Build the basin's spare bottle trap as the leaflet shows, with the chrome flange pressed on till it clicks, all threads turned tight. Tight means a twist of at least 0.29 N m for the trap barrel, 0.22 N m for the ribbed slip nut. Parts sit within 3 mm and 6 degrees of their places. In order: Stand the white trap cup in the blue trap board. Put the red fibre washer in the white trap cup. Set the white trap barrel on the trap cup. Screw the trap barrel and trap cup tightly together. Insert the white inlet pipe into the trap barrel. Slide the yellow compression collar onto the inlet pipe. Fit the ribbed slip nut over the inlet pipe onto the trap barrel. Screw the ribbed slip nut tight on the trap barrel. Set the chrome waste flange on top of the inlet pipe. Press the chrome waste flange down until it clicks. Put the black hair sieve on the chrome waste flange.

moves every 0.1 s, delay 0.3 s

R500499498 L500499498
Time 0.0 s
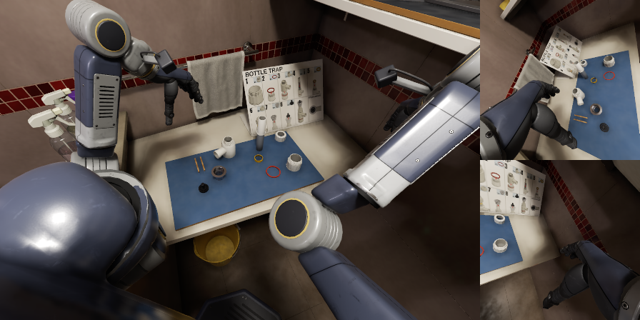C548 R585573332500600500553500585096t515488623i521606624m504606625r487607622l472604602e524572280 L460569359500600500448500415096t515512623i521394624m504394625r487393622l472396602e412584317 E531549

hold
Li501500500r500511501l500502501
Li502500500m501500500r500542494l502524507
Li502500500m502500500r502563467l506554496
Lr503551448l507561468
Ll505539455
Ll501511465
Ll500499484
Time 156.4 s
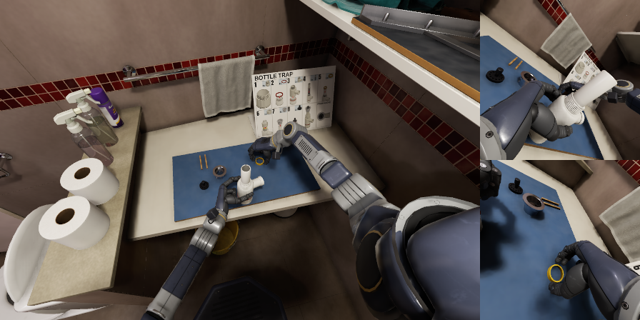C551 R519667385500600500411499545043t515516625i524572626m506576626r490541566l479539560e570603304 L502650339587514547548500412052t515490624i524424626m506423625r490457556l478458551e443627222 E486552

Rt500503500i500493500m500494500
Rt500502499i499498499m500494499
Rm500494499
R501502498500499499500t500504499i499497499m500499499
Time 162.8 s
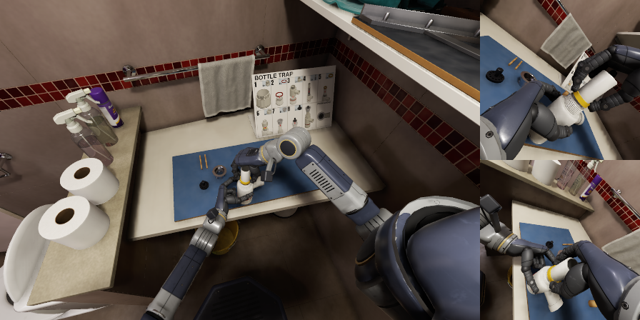C551 R501633339495600497411496544032t515518624i524565626m506566625r490543556l478542551e582611284 L501650339587514547548500412051t515491625i523425625m506424624r490457556l478458551e443627222 E486552

hold
Rt501511499i499493498m500497499
R499498499t500504500i500498500m500499500
Rt500499500i500501500m500501500 Lt502461491i499518496m500517494
R500498499t500498500i500502500m500502500
R500493499t500497500i500503500m500503500
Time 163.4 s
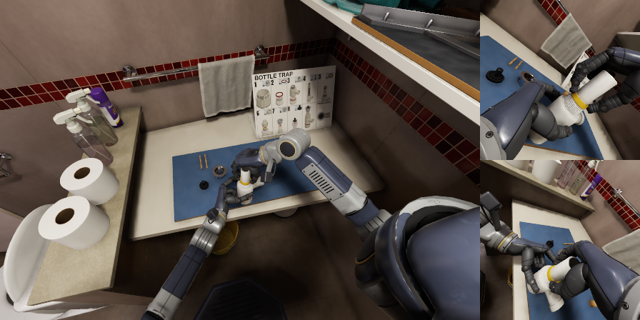C551 R501634339495600497410496544032t515518624i524565626m506566625r490543556l478542551e582611283 L501650339587514547548500412051t515491625i523425625m506424624r490457556l478458551e443627222 E486552

R500486499t500496500i500504500m500504500
R500474499t500490500i499517499m500514500r500500503l500498503
R500463500t500486500i499521499m500519500r500499504l500499503
R502456502500502500500t500491500i499516499r500498507l501498506e506477527
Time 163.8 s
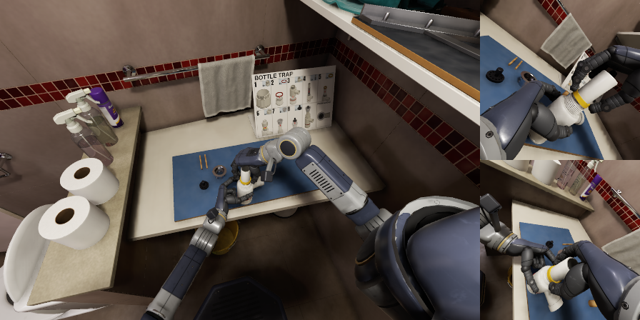C551 R501632339495600497411496545037t515515624i525567626m506568625r490543556l478542551e582610284 L501650339587514547548500412051t515491624i523425625m506424624r490457556l478458551e443627222 E486552

R506458508500504499500t500498500r500499504l501499503
R517481524500509499500t500502500r500501503l501498503
R527507540499515499500r500500502l501499503
R531522546499519499500r500500502
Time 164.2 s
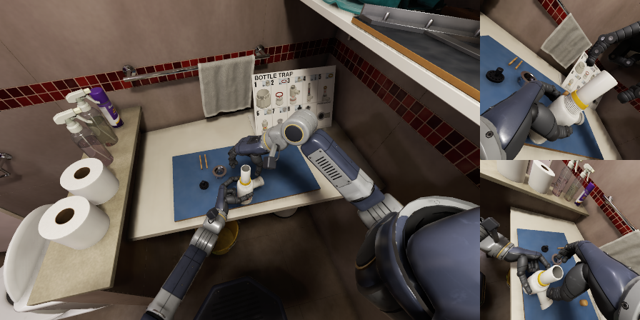C551 R501617340495600498411496546068t515503625i524587626m506586626r490541560l478541554e584604293 L501650339587514547548500412051t515491624i523425625m506424624r490457556l478458551e443627222 E486552

R531527545500521499500l500500502
R530529545500523498500r500499501e499504496
R530530545500525498500r500499501e497502500
R529530544501526498500e494503502
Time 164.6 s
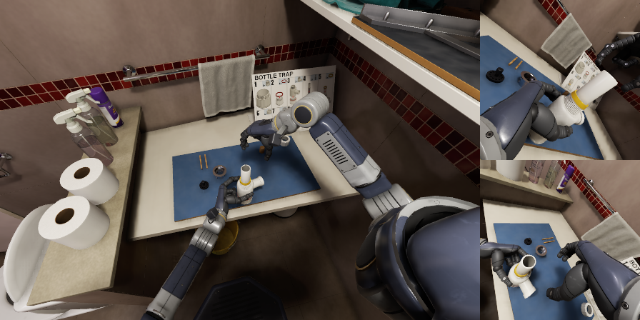C551 R512616355496600497422498563068t515505625i524588625m506588626r490541564l479539559e585601295 L501650339587514547548500412051t515491624i523425625m506424624r490457556l478458551e443627222 E486552

R529530544501527498500r500500501e491502506
R530530544501526498500e489500510
R530530544501525498500e487497514
R530530544501524498500e485494518
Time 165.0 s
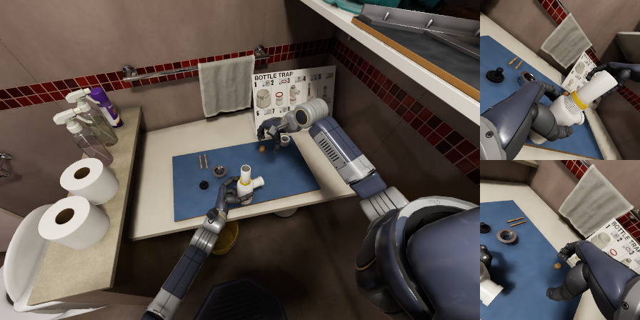C551 R526629376497600498451500587068t515505625i524588625m506588626r490540565l479539559e584602294 L501650339587514547548500412051t515491624i523425625m506424624r490457556l478458551e443627222 E486552

R529529544501522498500e483490522
R528528543502519498500
R526526539502515498500
R518518527501509499500
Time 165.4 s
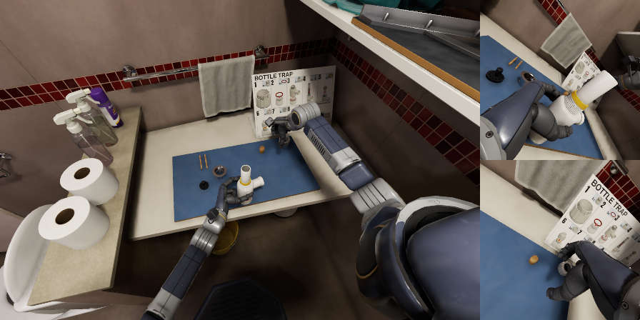C551 R539643396498600498487502599068t515505625i524588625m506588626r490540566l479539559e578601301 L501650339587514547548500412051t515491624i523425625m506424624r490457556l478458551e443627222 E486552

R510509514501505499500
R504503505
hold
R499498499501500500500
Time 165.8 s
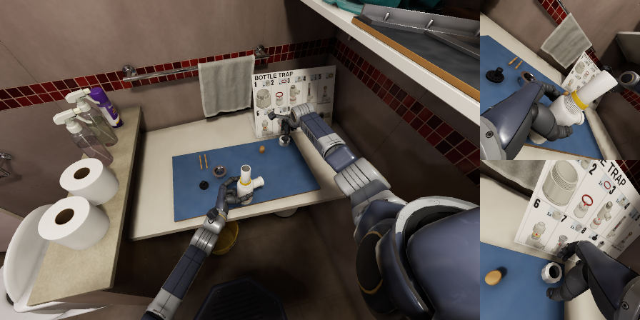C551 R550654412499600499509501600068t515505625i524588625m506588626r490540566l479539559e570595311 L502650339587514547548500412051t515491624i523425625m506424624r490457556l478458551e443627221 E486552

hold
R499500499
R499506498
R500512498
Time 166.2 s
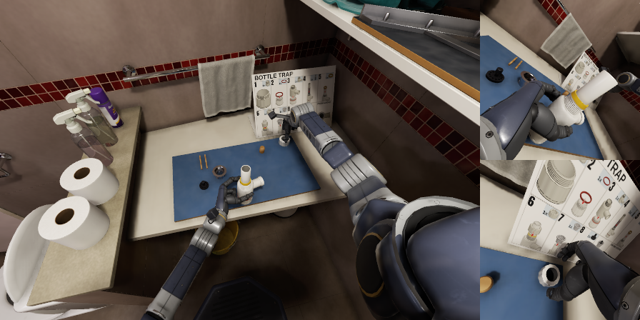C551 R552655414500600500511500599068t515505625i524588625m506588626r490540566l479539559e568594312 L502650339587514547548500412051t515491624i523425625m506424624r490457556l478458551e443627221 E486552

R500516498
R499517499
R499514499
R500508498
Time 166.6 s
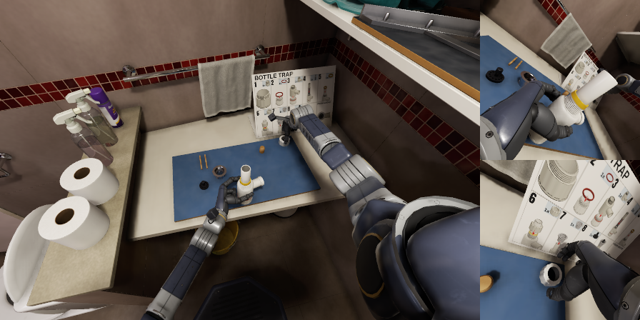C551 R552658414500600500511500599068t515505625i524588625m506588626r490540566l479539559e567594312 L502650339587514547548500412051t515491624i523425625m506424624r490457556l478458551e443627221 E486552

R500503498
hold
hold
hold
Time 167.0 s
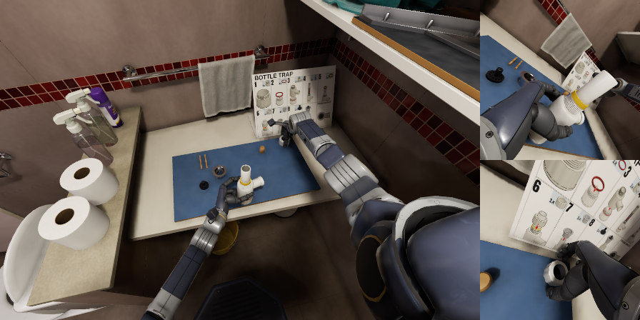C551 R552664414500600500511500599068t515505625i524588625m506588626r490540566l479539559e565595313 L502650339587514547548500412051t515491624i523425625m506424624r490457556l478458551e443627221 E486552

hold
hold
R499498499
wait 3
Rt500504500i500495500m500495500
hold
Rt500504500i500495500m500495500
Rt500504500i500495500m500495500
Ri500495500m500495500
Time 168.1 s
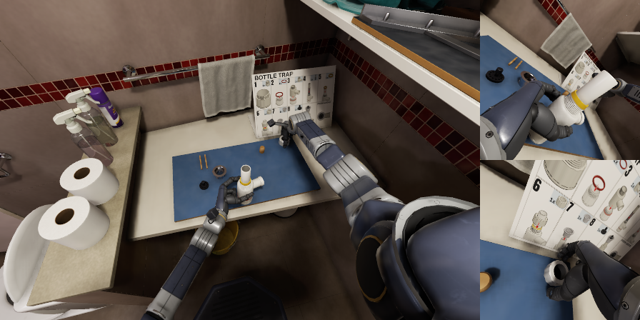C551 R552665414500600500511500599067t515505625i524587625m506587626r490540566l479539559e564595313 L502650339587514547548500412051t515491624i523425625m506424624r490457556l478458551e443627221 E486552

Rt500504500i500495500m500495500
Rt500504500i500495500m500494500
Rt500504500i500495500m500494500
Rt500504500i500495500m500498500
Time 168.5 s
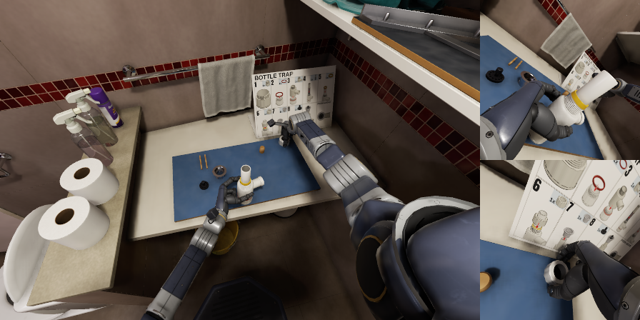C551 R552665414500600500511500599055t515511625i524580625m506580626r490540566l479539559e564595313 L502650339587514547548500412051t515491624i523425625m506424624r490457556l478458551e443627221 E486552

Rt500499500i500498500m500500499
Rt500508499i500497499m500496498r500500499
Rt501517498i499494499m500491498r500500497l501500498
Rt502524496i499491498m500489497
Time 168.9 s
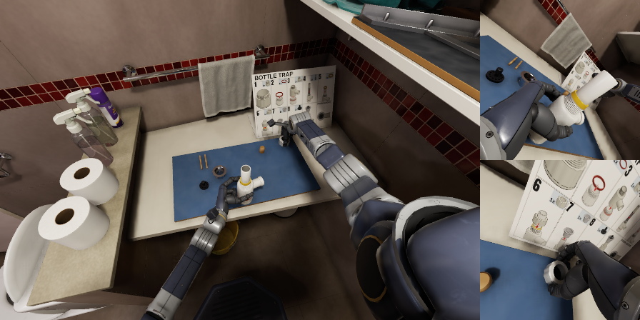C551 R552665414500600500511500599048t515512625i524575625m506576626r490540566l479539559e564595313 L502650339587514547548500412051t515491624i523425625m506424624r490457556l478458551e443627221 E486552

Ri499490498r500500497l501500497
R499494498t501523496i499488498m500487497r500500497l501500497
R499486498r500500497
R500480498r500500497l500500498
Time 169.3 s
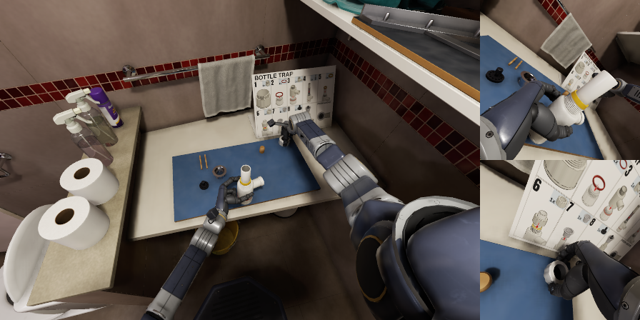C551 R552665414500600500511500599045t515514624i524575625m506575625r490540564l479539558e564595313 L502650339587514547548500412051t515491624i523425625m506424624r490457556l478458551e443627221 E486552

R500478499r500500497l500500498
R499483499
R499491499i499490498r500501497l500501498 Lt503461491i499517496m499517495
hold
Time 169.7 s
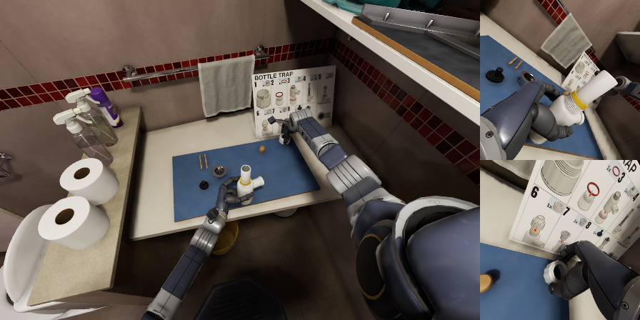C551 R552660414500600500511500599045t515514625i524574625m507574625r490540560l479539555e567595312 L502650339587514547548500412051t515491624i523425625m506424624r490457556l478458551e443627221 E486552

hold
hold
R500491498t502523495r499501499l500501499
R500481498e507494501
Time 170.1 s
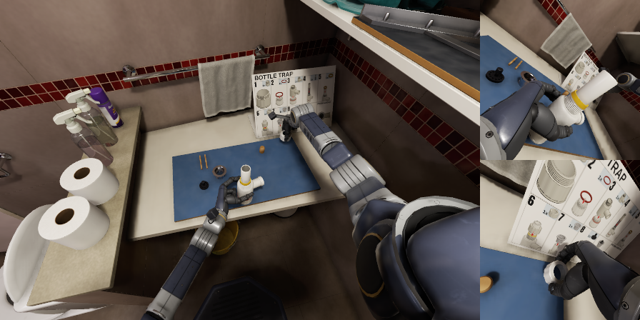C551 R552655414500600500511500599045t515514625i524574625m507574626r490541557l479540552e568594312 L502650339587514547548500412051t515491624i524425625m506424624r490457556l478458551e443627221 E486552

R499463499e511489503
R499447499e512486504
R499439498e511482506
R497437497e509479508
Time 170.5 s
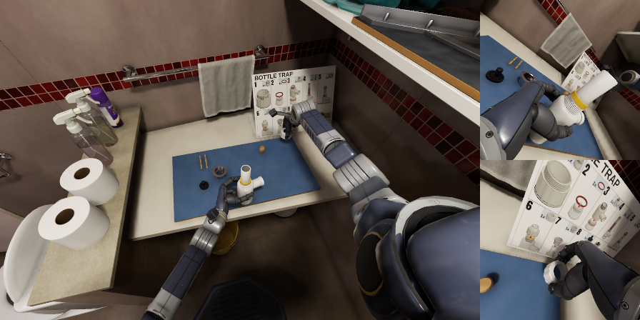C551 R552650414500600500511500599045t515514624i524574625m507574626r490542556l478541551e570593312 L502650339587514547548500412051t515491624i524425625m506424624r490457556l478458551e443627221 E486552

R490439493e507479508
R482444487500499500500
R469456479500494500500
R458469472500487501500
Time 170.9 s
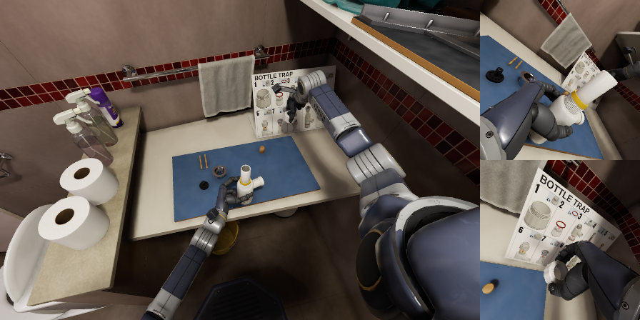C551 R551623413500600500512500599045t515514624i524574625m507574626r490542556l478541551e575586314 L501650339587514547548500412051t515491624i524425625m506424625r490457556l478458551e443627221 E486552

R451484467501479502500e502506496
R450495464501473502500
R453500461501469502500
R457500458502467503500
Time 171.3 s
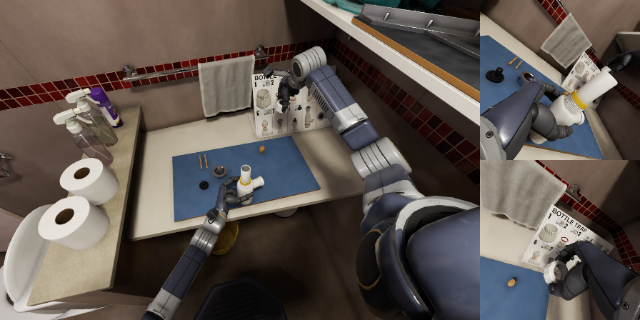C551 R536606404499600501497499600045t515514624i524574625m507574626r490542556l478541551e577582315 L502650339587514547548500412051t515491624i524425625m506424625r490457556l478458551e443627221 E486552

R464500455503466503500
R470500453503466503500e507513487
R476500450503466503500e508512486
R481500446503466502500e507514484
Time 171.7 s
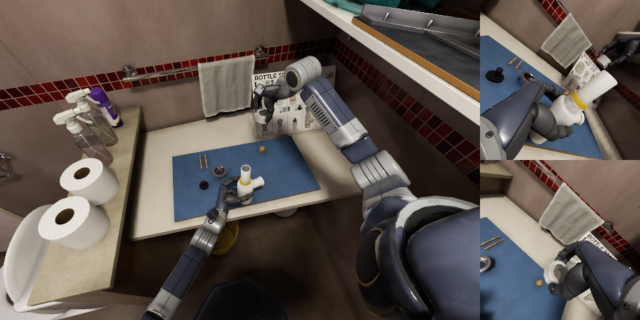C551 R516605386495600503452495588045t515514624i524574625m507574626r490542556l478541551e578589311 L502650339587514547548500412051t515491624i524425625m506424625r490457556l478458551e443627221 E486552

R485500443504467502500e506515482
R487501440504468502500e506515481
R489502440504472502500e504515481
R490504446503477502500e502515482
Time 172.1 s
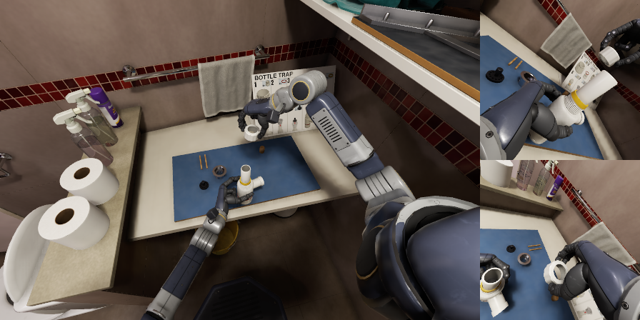C551 R506605364491599505415490552045t515514624i524574625m507574626r490542556l478541551e581595304 L502650339587514547548500412051t515491624i524425625m506424625r490457556l478458551e443627221 E486552

R493508465501485501500
R496510485500493500500
R498507496500497500500
hold
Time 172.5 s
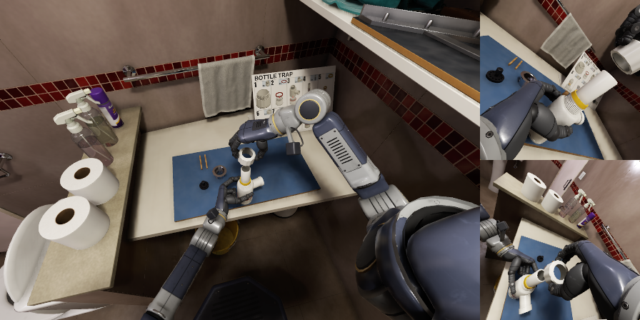C551 R502607340486599506402486515045t515514624i524574625m507574626r490542556l478541551e583602296 L501650339587514547548500412051t515490624i524425625m506424625r490457556l478458551e443627222 E486552

R500500499
hold
hold
Rt503523496i498489498r500501499l500501500
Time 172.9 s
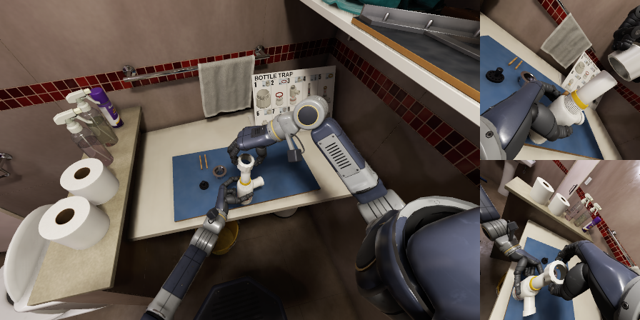C551 R501610338486599506402486511045t515514624i524574625m507574626r490542556l478541551e583604293 L502650339587514547548500412051t515491624i524425625m506424625r490457556l478458551e443627222 E486552

R499500499
R499501499
hold
hold
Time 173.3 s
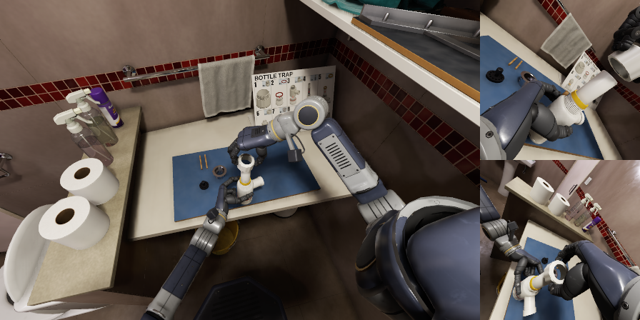C551 R501610338486599506402486511045t516514624i524574625m507574626r490542556l478541551e583604293 L501650339587514547548500412051t515491624i524425625m506424625r490457556l478458551e443627222 E486552

R500499499
Rt500523496m499488496
R500502499
R500506499
R500510499
R501513499499500500500
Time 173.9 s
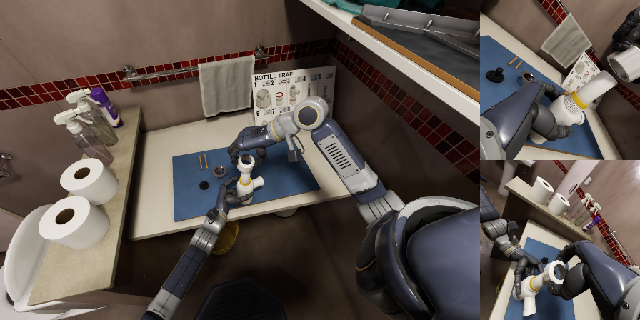C551 R501610339486599506402486511045t517514624i524574625m506574625r490543556l478542551e583604293 L501650339587514547548500412051t515491624i524425625m506424625r490457556l478458551e443627222 E486552

R501513499
R501511499
R500509499
R499507499t499523496
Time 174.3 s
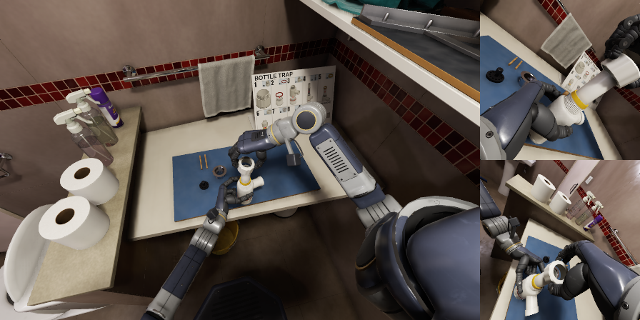C551 R502614339486599505402486511045t517514624i524574625m506574625r490543556l478542551e582606290 L501650339587514547548500412051t515491624i524425625m506424625r490457556l478458551e443627222 E486552

R499505499
R498502499
R497500499
R497500499
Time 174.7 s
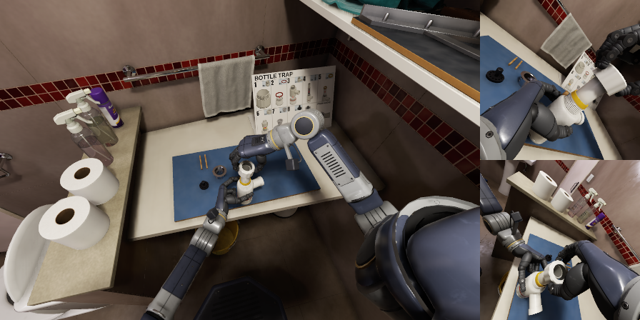C551 R502619339486599505402486511045t516514624i524574625m506574625r490543556l478542551e582609288 L501650339587514547548500412051t515491624i524425625m506424625r490457556l478458551e443627222 E486552

R497501499500500498500
R498502499499500494500
R499503499499500491500
R499503500499500491500
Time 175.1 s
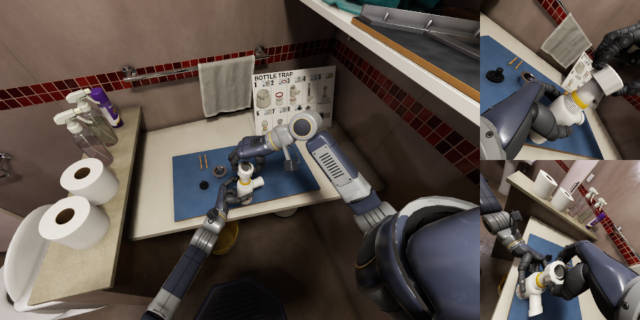C551 R501620339486599505402486512045t515514624i524574625m506574625r490543556l478542551e581609288 L501650339587514547548500412051t515490624i524425625m506424625r490457556l478458551e443627222 E486552

R499504499499500493500
R499504499
R500505499
hold
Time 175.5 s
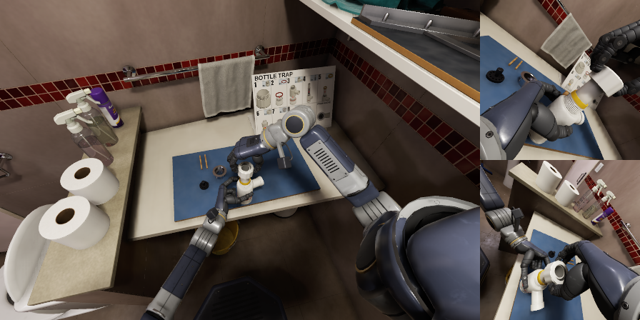C551 R501620339497600503401497512045t515514624i524573625m506574625r490543556l478542551e581605294 L501650339587514547548500412051t515490624i524425625m506424625r490457556l478458551e442627222 E486552

hold
R500501499
R500498499
R500492499e503493506
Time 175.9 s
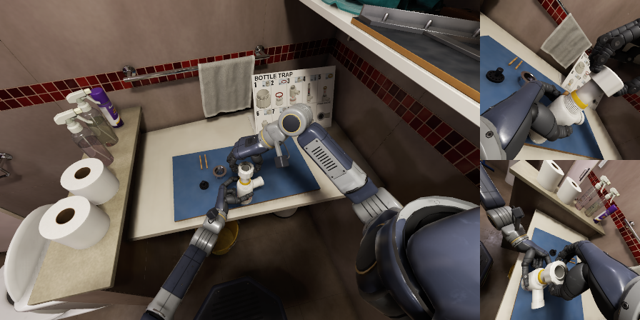C551 R501620339499600503401499512045t515513624i524573625m506573625r490543556l478542551e581604295 L501650340587514547548500412051t515490624i524425625m506424625r490457556l478458551e442627222 E486552

R500486499
R500484498
R499484498
R499488499
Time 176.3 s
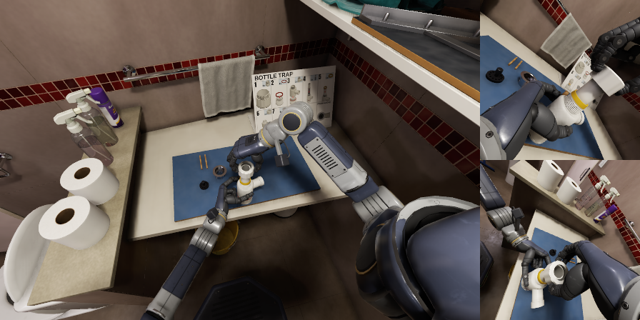C551 R501619339500600503401500512045t515514624i524573625m506573625r490543556l478542551e581603296 L502650339587514547548500412051t515490624i524425625m506424625r490457556l478458551e443627222 E486552

R500492499501500500500
R500496498503500502500
R500498498504500504500
R500499497505501506500
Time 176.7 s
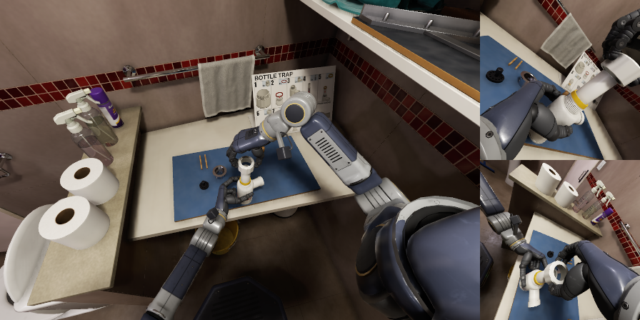C551 R501613339500600503401499512045t515514624i524573625m506573625r490543556l478542551e582600299 L502650339587514547548500412051t515490624i524425625m506424625r490457556l478458551e443627222 E486552

R500499498505501506500
R500500498503500503500
hold
hold
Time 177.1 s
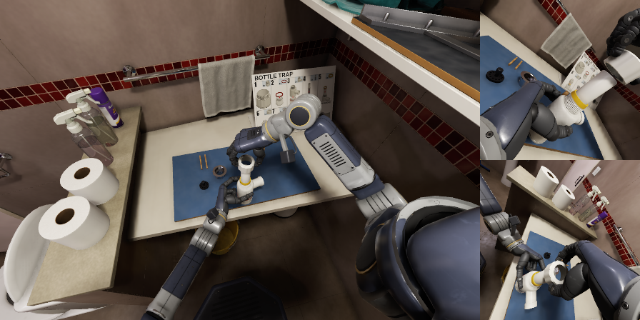C551 R501612339494599509401493512045t515514624i524573625m506573625r490543556l478542551e582603295 L502650339587514547548500412051t515490624i524425625m506424625r490457556l478458551e443627222 E486552

R499499499
R499500499
R500505499499500501500
R501511498497500502500
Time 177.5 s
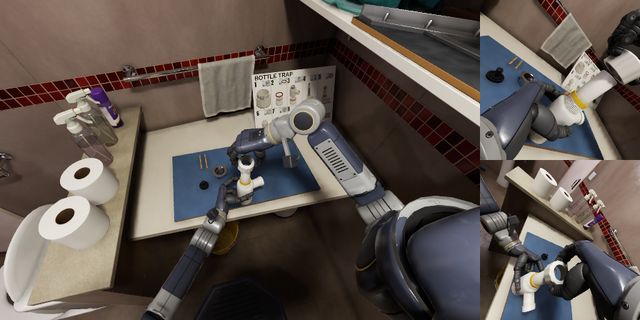C551 R501612339491599511401490512045t515514624i524573625m506573625r490543556l478542551e583604293 L502650339587514547548500412051t515490624i524425625m506424625r490457556l478458551e443627222 E486552

R501514498497499502500
R500514498497499502500
R500511499
R499507499499500500500
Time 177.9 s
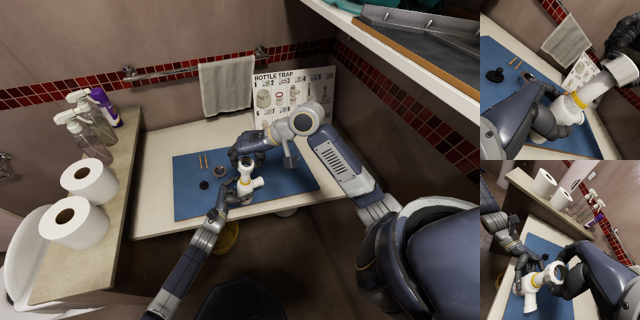C551 R501614339490599509401489512045t515514624i524573625m506573625r490543556l478542551e582606291 L502650339587514547548500412051t515490624i524425625m506424625r490457556l478458551e443627222 E486552

R498503499
R497500499
R497499499
R498500499
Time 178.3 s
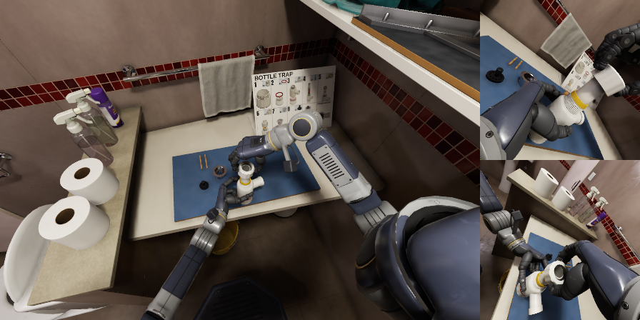C551 R501620338488599506401488512045t515514624i524573625m506573625r490543556l478542551e581609288 L501650339587514547548500412051t515490624i524425625m506424625r490457556l478458551e443627222 E486552

R498501499500500496500
R498502499499500492500
R498503499499500491500
R499503499500500492500e501489514
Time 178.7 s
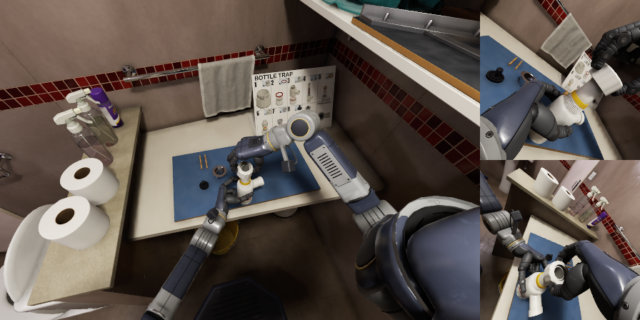C551 R501620339488599506401488512045t515514624i524573625m506573625r490543556l478542551e581609289 L501650339587514547548500412051t515490624i524425625m506424625r490457556l478458551e443627222 E486552

R500502498500500495500
hold
R500500499
R500500499
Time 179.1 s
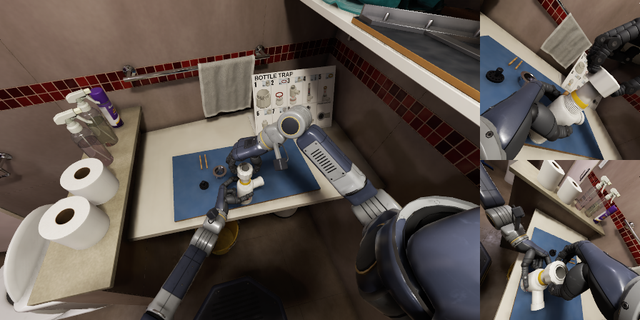C551 R501621339501600504401500512045t515514624i524573625m506573625r490543556l478542551e581604295 L502650339587514547548500412051t515490624i524425625m506424625r490457556l478458551e443627222 E486552

hold
hold
R500503498500486500500
R500507498500472500500
R500510499500461500500
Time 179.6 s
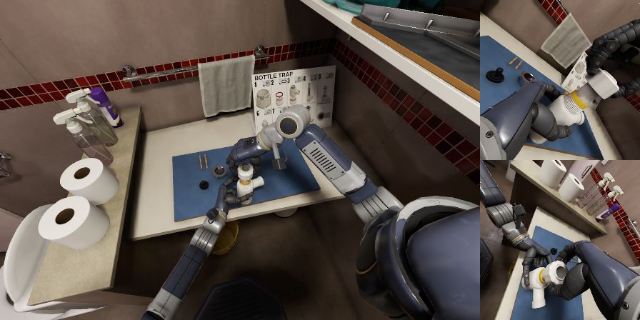C551 R501622339502600504401501512045t515514624i524573625m506573625r490543556l478542551e581604295 L501650339587514547548500412051t515490624i524425625m506424625r490457556l478458551e443627222 E486552

R501511499500454500500
R501511499500451500500
R500512499501451500500e478478531
R500512499501451500500e475477529
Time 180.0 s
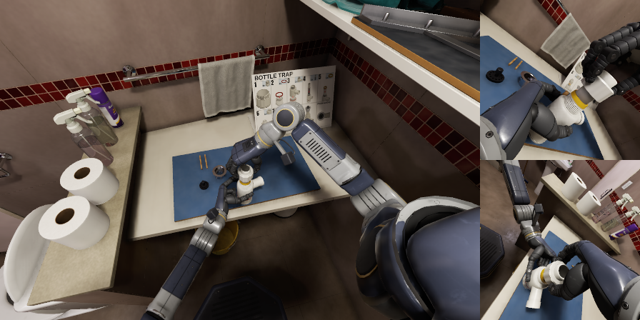C551 R501625338501600504403502474045t515514624i524573625m506573625r490543556l478542551e579601300 L501650339587514547548500412051t515490624i524425625m506424625r490457556l478458551e443627222 E486552

R501511499500452500500e475472528
R500510499500461500500e479472523
R500506500500473500500e486476516
R500503499500486500500e492486509
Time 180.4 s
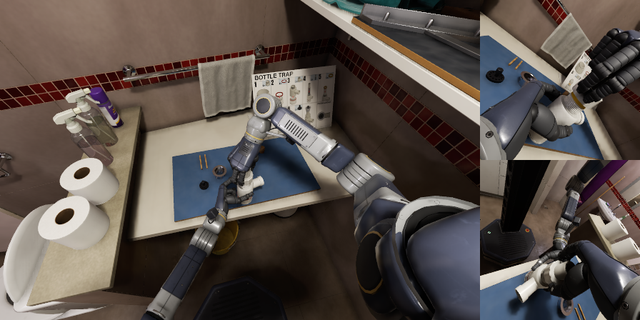C551 R501630338498600504448502415045t515514624i524573625m506573625r490543556l478542551e570591313 L502650339587514547548500412051t515490624i524425625m506424625r490457556l478458551e443627221 E486552

hold
hold
Rt499524496m501489497
R500501500501504501500t500528494i498487497m501488496
